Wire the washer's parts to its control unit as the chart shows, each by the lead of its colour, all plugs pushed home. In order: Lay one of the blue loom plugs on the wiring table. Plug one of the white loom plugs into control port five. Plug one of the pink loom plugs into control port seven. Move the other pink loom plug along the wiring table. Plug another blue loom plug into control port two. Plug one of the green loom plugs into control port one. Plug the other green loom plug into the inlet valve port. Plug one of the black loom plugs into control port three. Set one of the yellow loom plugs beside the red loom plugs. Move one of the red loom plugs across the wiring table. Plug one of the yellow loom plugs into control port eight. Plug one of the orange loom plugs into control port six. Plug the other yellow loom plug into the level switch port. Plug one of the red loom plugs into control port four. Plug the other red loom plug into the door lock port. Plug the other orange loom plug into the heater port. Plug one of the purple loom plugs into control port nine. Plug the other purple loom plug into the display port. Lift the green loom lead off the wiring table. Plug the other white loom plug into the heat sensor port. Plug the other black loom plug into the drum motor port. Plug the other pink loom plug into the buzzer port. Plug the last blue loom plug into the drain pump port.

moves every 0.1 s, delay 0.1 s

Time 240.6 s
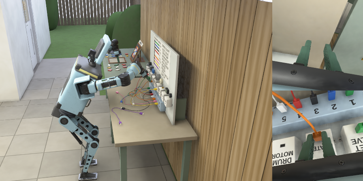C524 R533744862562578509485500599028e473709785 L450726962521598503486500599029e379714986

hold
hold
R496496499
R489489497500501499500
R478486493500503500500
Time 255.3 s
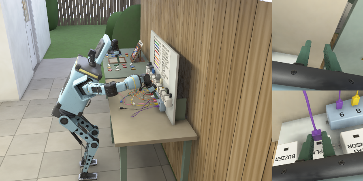C524 R542743766549587507486500599019e450704722 L450726962521598503486500599029e379714986

R502502499
R505503497
R509502499
R512500501
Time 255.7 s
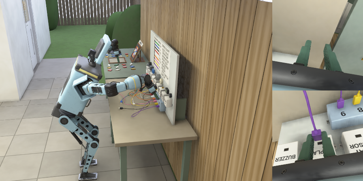C524 R544744765549587507486500599019e451705723 L450726962521598503486500599029e379714986

R511500502
R510500501
R510500502
R513501502
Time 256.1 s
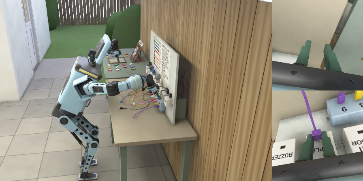C524 R548744766549587507486500599019e454705727 L450725962521598503486500599029e379714986

R515501502
R515501502
R507501501
R502501500
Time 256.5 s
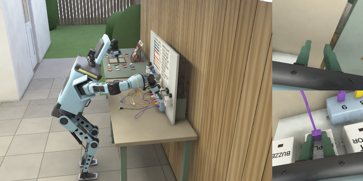C524 R550744766547588507486500599019e456705729 L450725962521598503486500599029e379714986

R501501500
R501501500
R502501500500500499500
hold
R501500500500500500500
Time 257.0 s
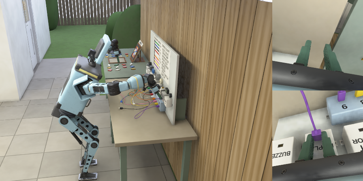C524 R550744766549587507485500599019e455705728 L450726962521598503486500599029e379714986

hold
hold
hold
R500500500
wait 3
R500500500500500500511
hold
hold
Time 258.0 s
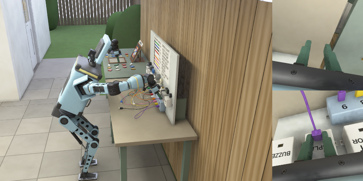C524 R550744766549587507485500599030e455705728 L450726962521598503486500599029e379714986

hold
hold
R496495499
R490487499500502500500
R478484499500506500500
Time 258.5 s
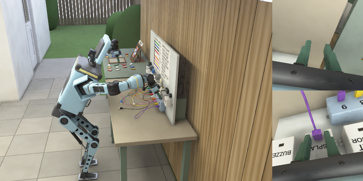C524 R548741765549587506487500599030e454704727 L451726962521598503486500599029e379714986

R463488501500512502500
R456496509501518503500
R457503523502521504500
R462509535502522505500e505488511
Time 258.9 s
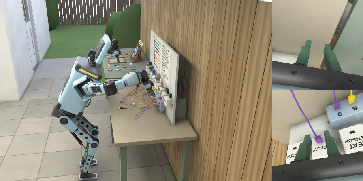C524 R531739770546589496511499599030e448701722 L450725962521598503486500599029e379714986

R466511542502522504500e512486520
R468512544503522504500e516489525
R469512544503522504500e517489529
R470512545503522504500e518489533
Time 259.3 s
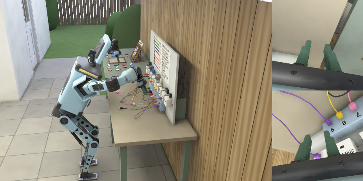C524 R517744788538591485543497590030e455696732 L450726962521598503486500599029e379714986

R470511545503521504500e518491535
R469511544503521504500e517493537
R469512544503521504500e515494538
R469512545503521503500e514495541
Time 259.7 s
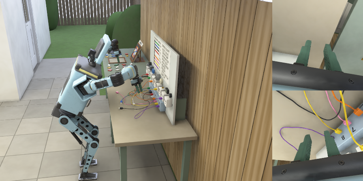C524 R504749808527594478569497572030e462692748 L450726962521598503486500599029e379714986

R470511545503521503500e512496542
R470512546503522504500
R470513546504522504500
R475517545504523503500
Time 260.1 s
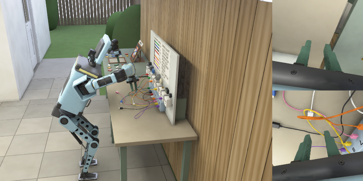C524 R491754828515596475589498546030e467692767 L450726962521598503486500599029e379714986

R482523545504525503500
R493529540504524503500
R503532533504522502500e505518531
R509528522504517501500
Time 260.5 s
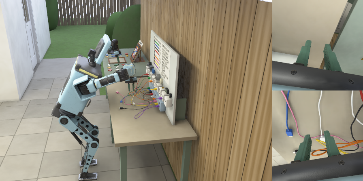C524 R487766845502597477599500512030e471699784 L450726962521598503486500599029e379714986

R510521513503511500500
R507513506501507499500
R503505503
hold
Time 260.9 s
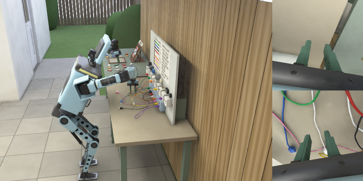C524 R490772849500598478600500500030e471703788 L450726962521598503486500599029e379714986

hold
R500500500501500500492
R500500505501503500500
R500501510500506500500
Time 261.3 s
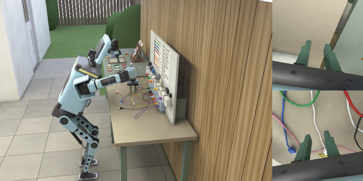C524 R490772850500598479600500498022e471703788 L450726962521598503486500599029e379714986

R499509513500507500500
R499518512500507500500
R500526507500505500500
R500529502
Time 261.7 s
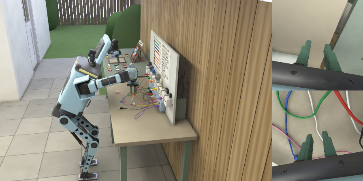C524 R490779855498598479599500488022e472708794 L450726962521598503486500599029e379714986

R500525500
R500517500
R500509500
hold
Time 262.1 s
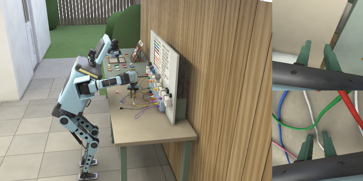C524 R490786855498598479599500488022e472712795 L450725962521598503486500599029e379714986

hold
hold
R500501500500500500478
hold
hold
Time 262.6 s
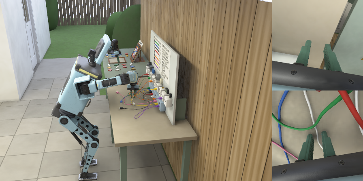C524 R490786855498598479599500488005e472712795 L450726962521598503486500599029e379714986

hold
hold
hold
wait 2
Re502510496
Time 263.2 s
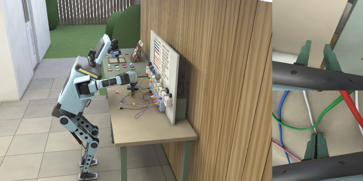C524 R490786855498598480599500488002e472712795 L450726962521598503486500599029e379714986

R500500500e504520496
Re503521494
Re503521497
R497496504
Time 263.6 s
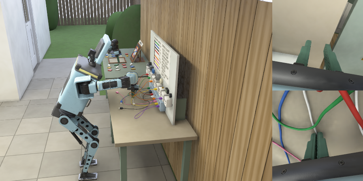C524 R490786855498598480599500488002e474720792 L450726962521598503486500599029e379714986

R492490511
R488484519
R486484522
R483487526
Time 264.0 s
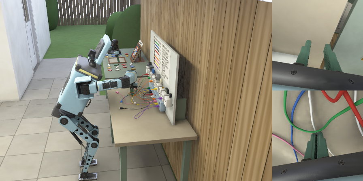C524 R485780862498598479599500488002e472719798 L450725962521598503486500599029e379714986

R480490530
R479494532
R479498532
R483503526
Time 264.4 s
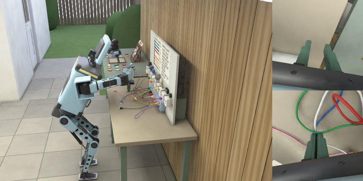C524 R477778875498598479599500488002e468718811 L450726962521598503486500599029e379714986

R489507517
R494507509
hold
hold
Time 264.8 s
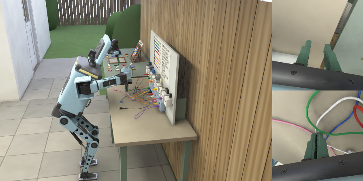C524 R474780880498598479599500488002e466720816 L450726962521598503486500599029e379714986

R500500500
hold
R500500500500500501528
hold
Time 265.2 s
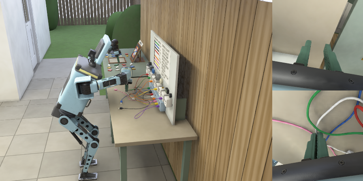C524 R474780880497598479599500488012e466720816 L450726962521598503486500599029e379714986

hold
hold
R500496500
R500486500
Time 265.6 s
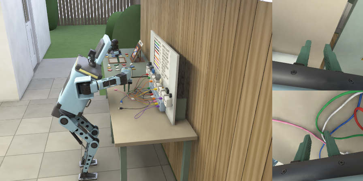C524 R474779880497598479599500488030e466719816 L450726962521598503486500599029e379714986

R500476500
R500471500
R500475500e499493499
R500486500e500501500
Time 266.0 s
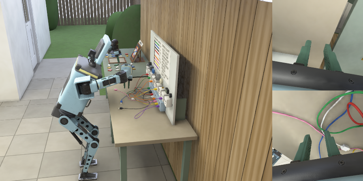C524 R474768880497598480599500488030e466715815 L450725962521598503486500599029e379714986

Re500502501
hold
hold
R502500494498495499500
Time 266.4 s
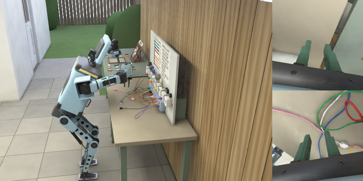C524 R474767880497598479599500488030e466715815 L450726962521598503486500599029e379714986

R506500488496490499500
R509500481494485498500e502487493
R511500476493482498500e504484489
R513499472491478498500e503484486
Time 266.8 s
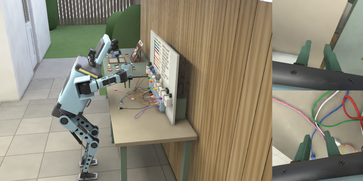C524 R477767873505596472600498509030e467711812 L450725962521598503486500599029e379714986

R514500471490476498500e502482485
R514499471490476497500e502482484
R514500472491477497500
R512502476492480498500
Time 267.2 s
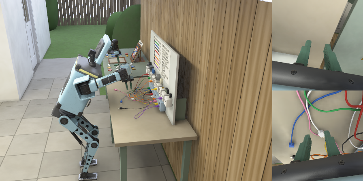C524 R483767860520591463590498544030e468704805 L450726962521598503486500599029e379714986

R511502480493482498500
R508504486495486498500
R505504491496491498500
R502502496498496499500
